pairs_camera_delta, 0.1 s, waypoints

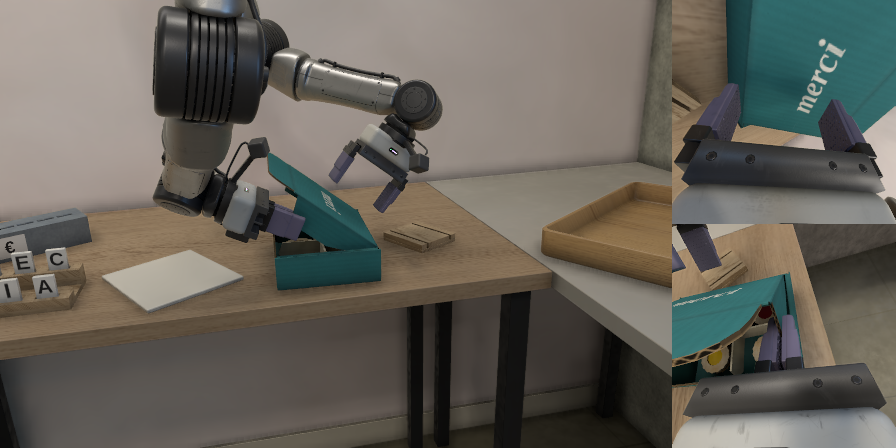R -65 2 883, 91 34 23, 11 33 -94, 2. L 41 -60 997, -57 81 15, -79 -49 -37, 90. Base. Camera 1181, -4 -95 -32

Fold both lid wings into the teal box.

R: position x=+0 y=+1 z=-1 rotation rx=+0.3 ry=-0.1 rz=-0.3 grip=-2 | L: position x=+10 y=+15 z=-12 rotation rx=-2.9 ry=+3.4 rz=+7.2 | base forward=+0 left=+0 turn_left=+0.0
